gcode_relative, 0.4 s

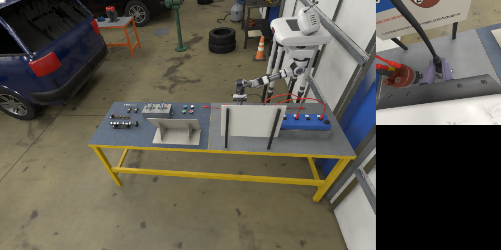R 722 -538 221, 76 -2 -65, -1 -100 2, 16. Base. Camera 2075 -694 1356, -70 -16 -69, -13 99 -10

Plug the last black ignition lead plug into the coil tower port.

G91 G1 X13.9 Y2.6 Z-9.4 A0.7 B-2.0 C0.6 S0.1
